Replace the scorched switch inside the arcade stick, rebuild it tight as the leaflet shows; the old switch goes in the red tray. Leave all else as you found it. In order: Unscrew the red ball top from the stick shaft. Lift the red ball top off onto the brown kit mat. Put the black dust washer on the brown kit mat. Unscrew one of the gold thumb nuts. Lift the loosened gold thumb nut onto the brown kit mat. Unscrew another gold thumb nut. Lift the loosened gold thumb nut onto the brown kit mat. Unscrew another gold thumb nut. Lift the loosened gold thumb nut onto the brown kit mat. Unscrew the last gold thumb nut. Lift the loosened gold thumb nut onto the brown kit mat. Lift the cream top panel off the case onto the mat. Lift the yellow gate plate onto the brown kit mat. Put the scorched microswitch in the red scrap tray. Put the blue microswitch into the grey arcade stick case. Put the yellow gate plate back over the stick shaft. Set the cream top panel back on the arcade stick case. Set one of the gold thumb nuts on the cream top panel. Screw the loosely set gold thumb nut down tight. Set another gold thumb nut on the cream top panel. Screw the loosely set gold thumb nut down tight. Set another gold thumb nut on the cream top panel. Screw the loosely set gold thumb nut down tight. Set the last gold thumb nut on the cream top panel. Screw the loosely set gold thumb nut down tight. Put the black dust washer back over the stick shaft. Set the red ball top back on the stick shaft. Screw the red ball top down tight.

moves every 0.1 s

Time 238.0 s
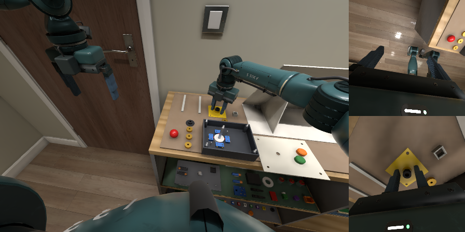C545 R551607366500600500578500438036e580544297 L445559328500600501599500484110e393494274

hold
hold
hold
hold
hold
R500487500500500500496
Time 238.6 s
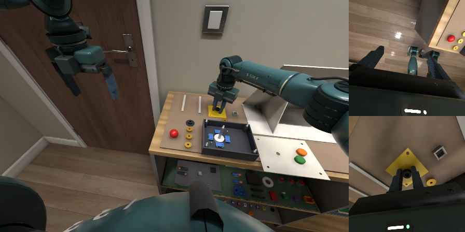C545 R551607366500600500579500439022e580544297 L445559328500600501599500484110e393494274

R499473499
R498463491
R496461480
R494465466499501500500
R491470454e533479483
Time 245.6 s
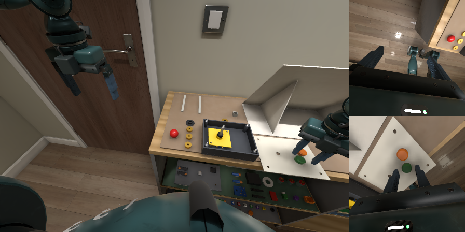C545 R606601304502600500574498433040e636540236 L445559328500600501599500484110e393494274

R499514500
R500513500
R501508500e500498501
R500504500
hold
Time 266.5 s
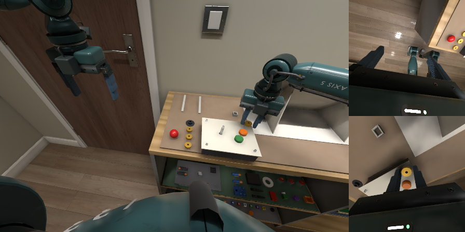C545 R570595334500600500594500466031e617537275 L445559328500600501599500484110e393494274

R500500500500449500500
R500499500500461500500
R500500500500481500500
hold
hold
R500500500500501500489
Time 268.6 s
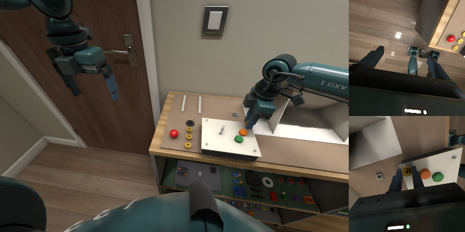C545 R570595334500600500479500402024e617535275 L445560328500600501599500484110e393495274

R501500499500552499500
R501500499499552499500
R501500499499551499500
R501500499499551500500
R500500499500540500500e500497500
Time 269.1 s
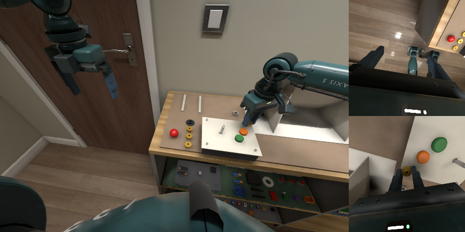C545 R570594334500600500404500472024e616534274 L445558328500600501599500484110e393494273

R500500499500519500500
hold
hold
hold
R500500499499500500514
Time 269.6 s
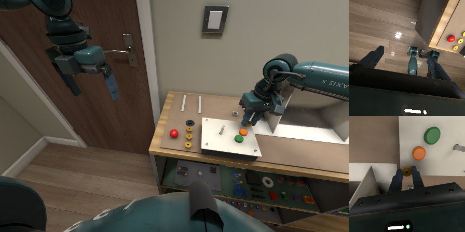C545 R570595334500600501401500489024e616534274 L445559328500600501599500484110e393494274

R500500499499500500507
hold
hold
R500500500500488500500
R500500500500467500500
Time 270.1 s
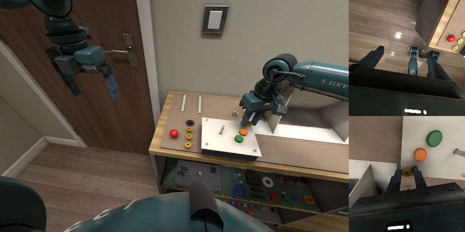C545 R570595334500600500403500475031e616534275 L445559328500600501599500484110e393494274

R500500500500453500500
R500500500501449500500
R500500500501449501500e500499500
R500500500500449500500
R500500500500449500500
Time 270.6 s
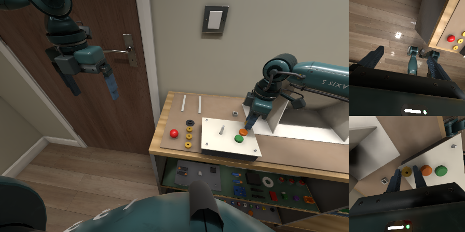C545 R570595334500600500457500410031e616535275 L445559328500600501599500484110e393494274

R500500500500449500500
R501500500500449500500
R500500500500448500500
R500500500500448501500e500499500
R500500500500449501500
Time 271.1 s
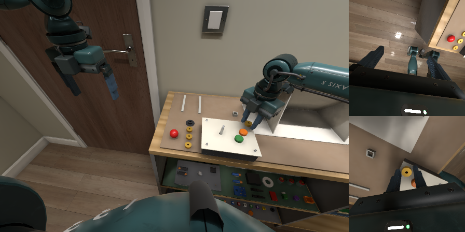C545 R570595334500600500551500414031e617536274 L445559328500600501599500484110e393494274

R500500500500449500500
R500500500500449500500
R500500500500449500500
R500500500500449500500
R500500500500460500500
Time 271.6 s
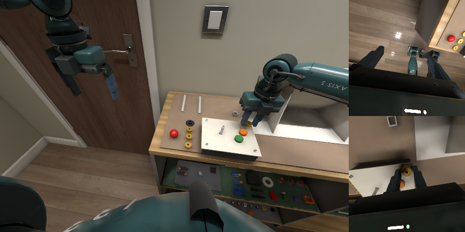C545 R570595334500600500600500494031e617537274 L445559328500600501599500484110e393494274

R500500500500481500500
hold
hold
R500500500500500500489
hold
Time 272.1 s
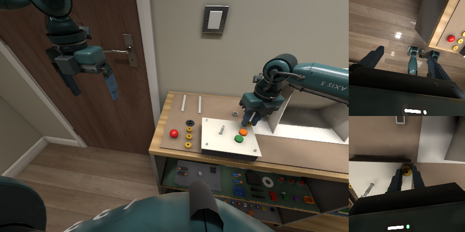C545 R570595334500600500599500512025e617537274 L445559328500600501599500484110e393494274

hold
hold
R500500500500512500500e499496501
R500500500500533500494
R500500500500547500500
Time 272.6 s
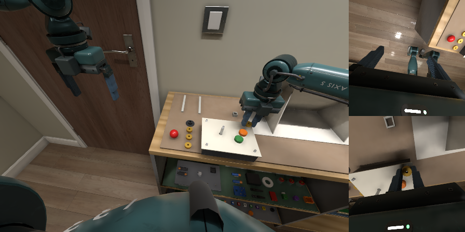C545 R570595334500600500599500488024e617537275 L445559328500600501599500484110e393494274

R500500500500551499500
R501500500500551499500
R501500500500551500500e499497501
R501500500500551500500
R501500500500551500500
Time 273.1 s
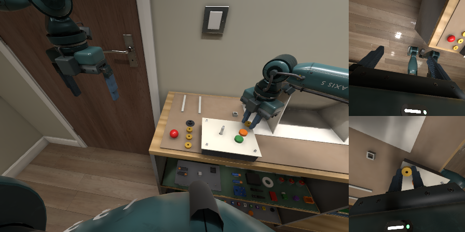C545 R570595334500600500537501407024e617536274 L445560328500600501599500484110e393494274

R501500500499552500500
R501500500499552499500
R501500499500551499500e499497501
R501500499500551499500
R501500499500552500500
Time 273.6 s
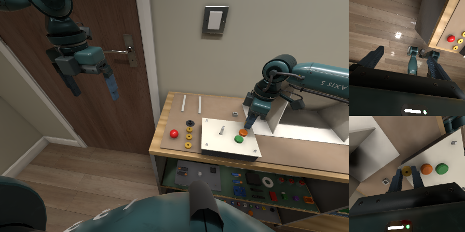C545 R570596334500600501443500418024e617536274 L445560328500600501599500484110e393494274

R501500499499552500500
R501500499499551500500e500496499
R501500499499551500500
R501500499499540499500
R500500499499519499500
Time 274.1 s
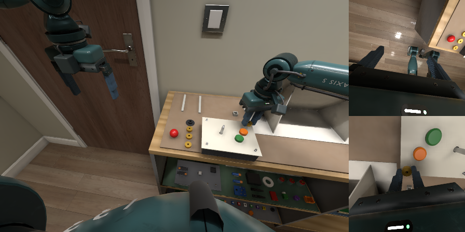C545 R570595334500600500401500488024e616534275 L445559328500600501599500484110e393494273

hold
R500500499500500500500
hold
hold
R500500499500500500515
R500500499500500500507
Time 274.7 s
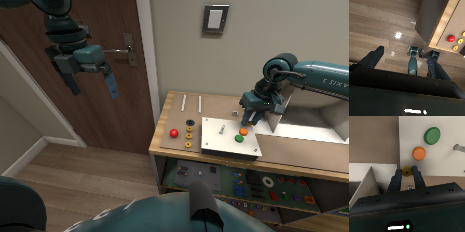C545 R570595334500600500401500489028e616534275 L445559328500600501599500484110e393494273

hold
hold
R500500500500488500500
R500500500500467500500
R500500500500453500500
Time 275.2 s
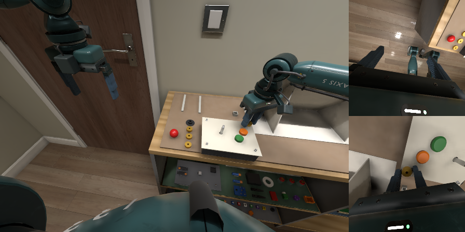C545 R570595334500600500406500466031e616534275 L445559328500600501599500484110e393494274

R500500500500449500500
R500500500500449500500e500499500
R500500500500449500500
R500500500500449501500
R500500500500448501500
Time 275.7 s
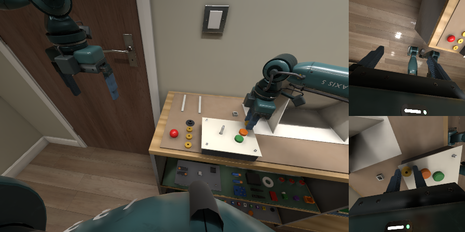C545 R570595334500600500485500401031e617535274 L445559328500600501599500484110e393494274

R500500500500448500500
R500500500500449500500e500499500
R500500500500449500500
R500500500500449500500
R500501499500449500500
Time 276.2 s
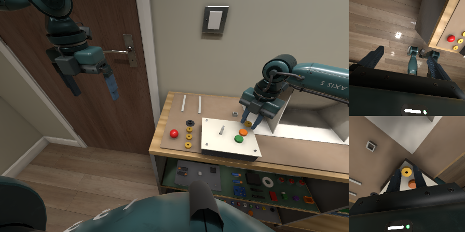C545 R570595334500600500574500433031e617536275 L445559328500600501599500484110e393494274

R500500500500449500500
R500500500500449500500
R500500500500448501500e499498501
R500500500500460500500
R500499500500482500500
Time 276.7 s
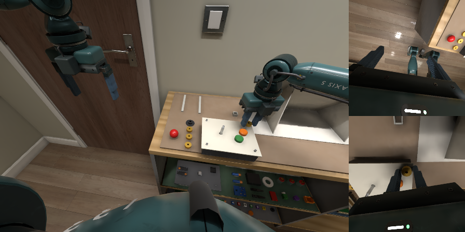C545 R570595334500600500599500510031e617536274 L445559328500600501599500484110e393494274

R500500500500496500500
hold
R500500500500500500489
hold
hold
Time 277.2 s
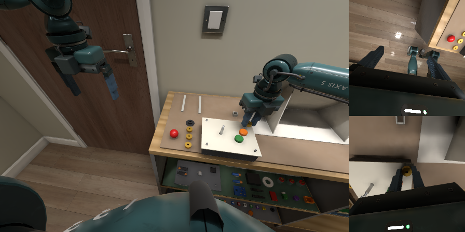C545 R570595334500600500599500511024e617536274 L445559328500600501599500484110e393494274

hold
R500500500500512500500
R500500500500533500494
R500500500500547500500
R500500500500551500500
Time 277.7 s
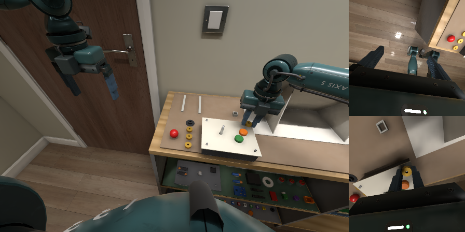C545 R570595334500600500592500460024e617536274 L445559328500600501599500484110e393494274

R501500500500551500500
R501500500499551500500e498496502
R501500500499551500500
R501500500500551499500
R501500500500552499500
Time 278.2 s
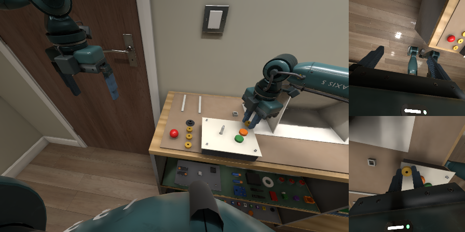C545 R570595334500600500518500402024e617535274 L445559328500600501599500484110e393494274

R501500500500552499500
R501500499499551499500
R501500499499551499500e499497501
R501500499499551500500
R501500499500552500500
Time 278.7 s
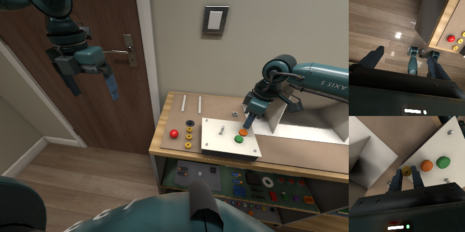C545 R570596334500600501428500430024e617535275 L445559328500600501599500484110e393494274

R501500499499552499500
R501500499499551499500e500496499
R501500499500539500500
R500500498500519500500
hold
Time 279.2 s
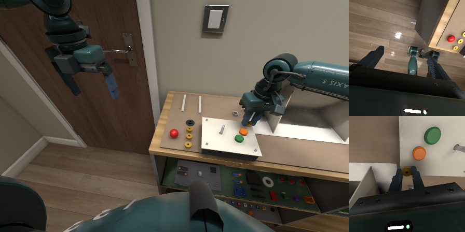C545 R570595334500600501401500489024e616534274 L445559328500600501599500484110e393494273

hold
R500500500500500500500
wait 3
R500500500500499500514
R500500500500500500507
R500500500500500500500
hold
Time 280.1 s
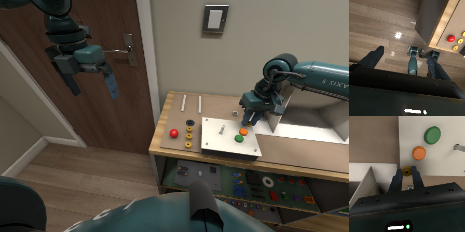C545 R570595334500600501401500489025e616534274 L445559328500600501599500484110e393494274

hold
hold
R500500499500499500500
R500500499499482500500
R500500499499461500500
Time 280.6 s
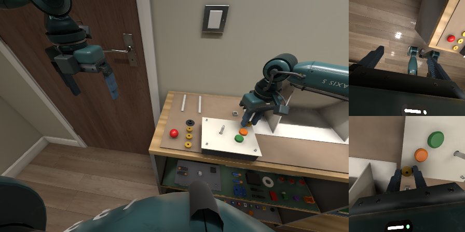C545 R570595334500600500405500470031e616534275 L445559328500600501599500484110e393494274

R500500499500451500500
R500500500500449500500
R500500500500449500500
R500500500500449500500e500500500
R501500500500449500500
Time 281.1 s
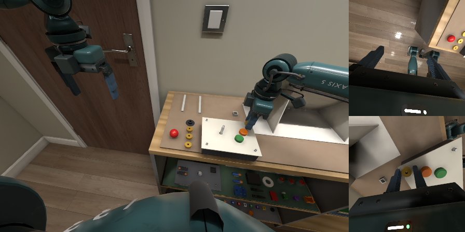C545 R570595334500600500462500407031e616535275 L445559328500600501599500484110e393494273

R500500500500448501500
R500500500500449501500
R500500500500449500500e500500500
R500500500500449500500
R500500500500449500500
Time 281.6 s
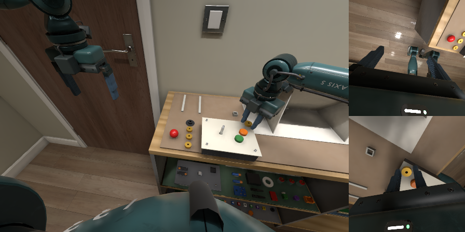C545 R570595334500600500564500423031e617536275 L445559328500600501599500484110e393494274

R500500500500449500500
R500500500500448501500e500500500
R500500500500448501500
R500500500500450500500
R500500500500467500500
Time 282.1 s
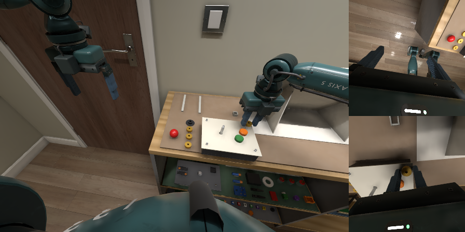C545 R570595334500600500600500506031e617537274 L445559328500600501599500484110e393494274

R499500500500487500500
R500500500
R500500500500500500483
hold
hold
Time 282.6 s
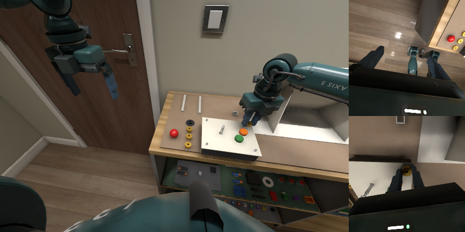C545 R570595334500600500599500511024e617537274 L445559328500600501599500484110e393494274

hold
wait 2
R500500500500523500500
R500500500500546500500e499496501
R500500500500554500500
R500500500500555499500
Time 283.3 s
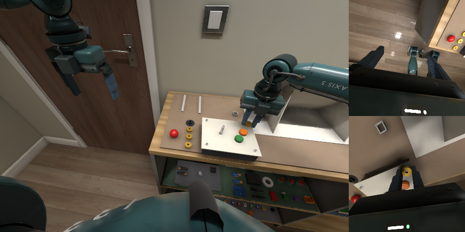C545 R570595334500600500591500458024e617536274 L445559328500600501599500484110e393494274

R501500500500555499500
R501500500500554500500
R501500500499554500500e499497501
R501500500499554500500
R501500499500555499500
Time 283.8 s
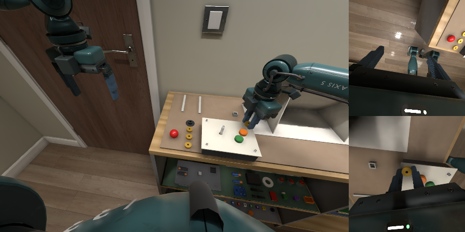C545 R570595334499600500519500402024e617536274 L445559328500600501599500484110e393494274

R501500499499555499500
R501500499499554499500
R501500499499552499500e500496499
R501500499499541500500
R501500499499528500500
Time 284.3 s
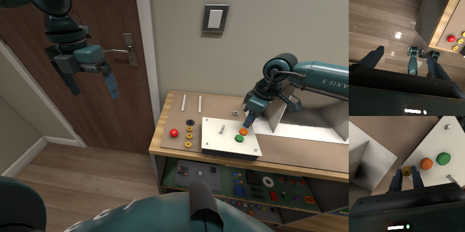C545 R570595334500600501424500435024e617534274 L445559328500600501599500484110e393494273

R501500499499522500500
R501500498499521500500
R501500498499521500500
R500500498499520500500
R500500498499512500500
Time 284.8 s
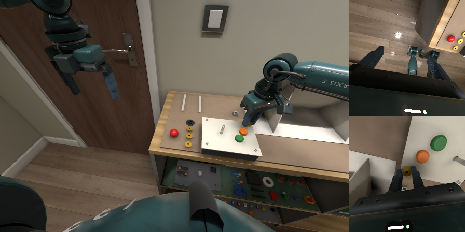C545 R570595334500600501404500470024e617534274 L445558328500600501599500484110e393494273

R500500498499504500500
hold
hold
R500500500500500500500
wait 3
R500500500500500500515
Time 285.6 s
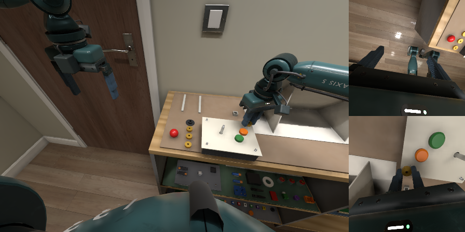C545 R570595334500600501403500475024e616534275 L445558328500600501599500484110e393494273

R500500500500500500508
hold
hold
R500500499499492500500
R500500499499474500500
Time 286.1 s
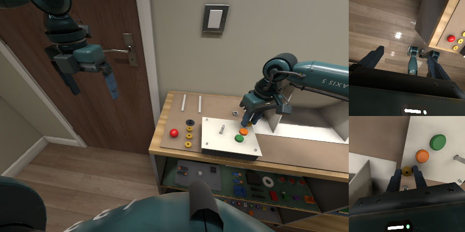C545 R570595334500600500406500465032e616534275 L445558328500600501599500484110e393494273

R500500499500460500500
R500500499500455500500
R500500500500454500500
R500500500500454500500
R500500500500455501500e500499500
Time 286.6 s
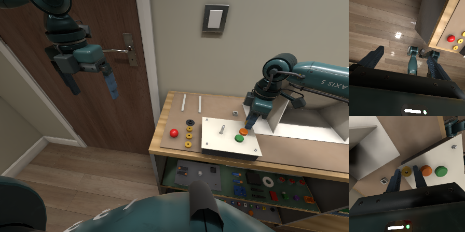C545 R570595334500600500466500406032e616536275 L445558328500600501599500484110e393494273

R500500500500455501500
R501500500500454500500
R500501500500454500500
R500500500500455500500
R500500500500455500500
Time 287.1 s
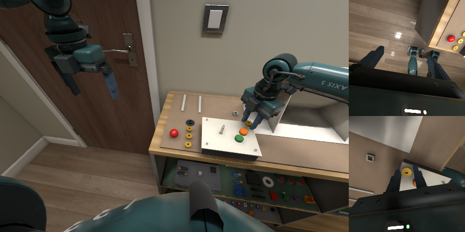C545 R570595334500600500549500413032e617536275 L445559328500600501599500484110e393494273

R500500500500462500500
R500500500500479500500
hold
hold
R500500500500501500482
